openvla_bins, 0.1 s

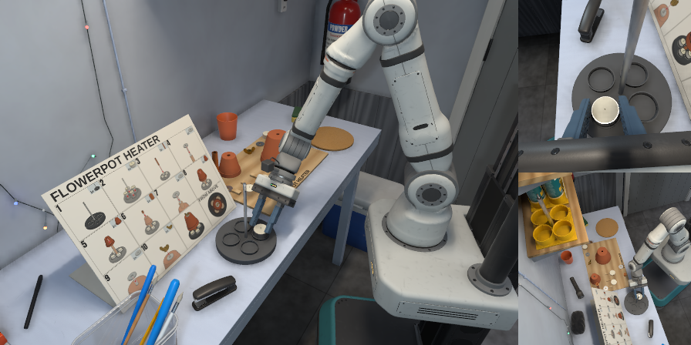R 5 136 937, -39 92 -3, -82 -34 46, 36. Camera 1500, 0 -82 -57

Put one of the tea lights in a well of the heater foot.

128 129 128 129 128 128 119
